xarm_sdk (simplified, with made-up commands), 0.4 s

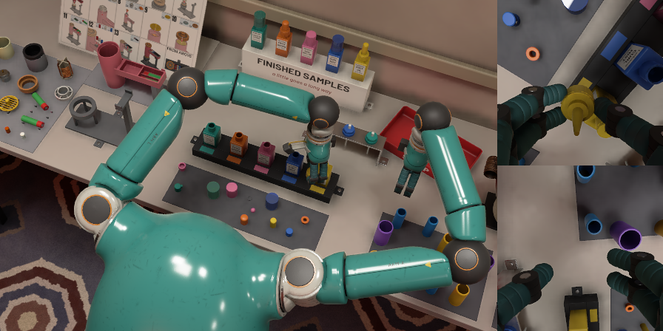R 456 -382 179, -1 1 -100, -100 6 1, 47, tips 0 -33 145, 12 31 147, -12 31 147. L 433 -159 125, -1 0 -100, 87 50 -1, 21, tips 0 19 145, 12 -19 146, -12 -18 147. Base. Camera -477 -301 1520, 52 18 -84, 35 -94 2
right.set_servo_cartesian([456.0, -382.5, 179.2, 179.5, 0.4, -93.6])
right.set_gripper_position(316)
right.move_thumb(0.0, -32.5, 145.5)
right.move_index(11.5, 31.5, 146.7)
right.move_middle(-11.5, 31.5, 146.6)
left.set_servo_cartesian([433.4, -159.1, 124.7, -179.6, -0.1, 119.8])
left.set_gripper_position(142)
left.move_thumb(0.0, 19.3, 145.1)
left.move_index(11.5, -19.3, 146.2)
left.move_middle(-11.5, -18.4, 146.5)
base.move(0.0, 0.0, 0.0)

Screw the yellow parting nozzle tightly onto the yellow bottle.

right.set_servo_cartesian([456.0, -382.5, 178.9, 179.5, 0.4, -93.6])
right.set_gripper_position(321)
right.move_thumb(0.0, -32.7, 145.5)
right.move_index(11.5, 32.1, 146.6)
right.move_middle(-11.5, 32.1, 146.6)
left.set_servo_cartesian([476.0, -175.2, 133.1, -179.9, -0.5, 164.9])
left.set_gripper_position(41)
left.move_thumb(0.0, 12.2, 142.8)
left.move_index(11.5, -13.6, 144.5)
left.move_middle(-11.5, -12.1, 144.8)
base.move(-0.1, -0.1, 0.0)
